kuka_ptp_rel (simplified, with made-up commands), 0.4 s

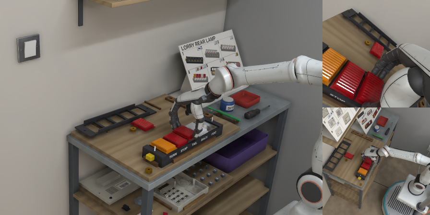R joints -3 -5 119 -6 32 -12, 597 53 91, 2 0 -100, 100 8 2, 70, tips 21 20 176, 34 112 178, 9 112 178, -14 60 82, -31 59 74. Torso joints 384. Camera -462 1258 969, 63 -63 -45, -68 -73 7

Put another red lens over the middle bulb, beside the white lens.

PTP_REL {A1 0.06, A2 0.34, A3 0.62, A4 0.45, A5 -1.12, A6 0.09}
GRIP(56.0)
